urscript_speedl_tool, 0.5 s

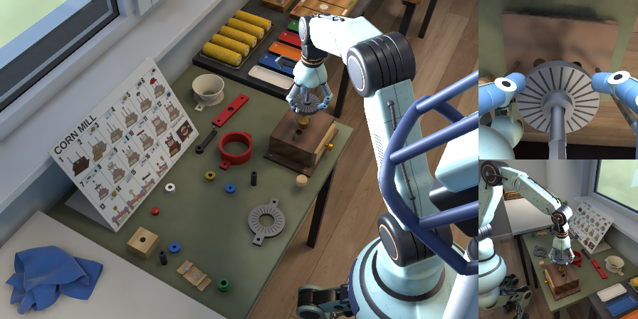R 198 1002 1015, 1 100 0, 82 -1 57, 69, tips 0 -42 146, 37 21 146, -37 21 146. Base. Camera 1190, 0 78 62, 100 0 0

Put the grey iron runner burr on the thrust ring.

speedl(in_tool([0.000, -0.001, 0.035, 0.00, 0.00, 0.00]), a=5)
rq_move(157)
set_thumb([0.000, -0.045, 0.019])
set_index([0.055, 0.032, 0.031])
set_middle([-0.052, 0.032, 0.030])
set_base([0.000, 0.000, 0.000])
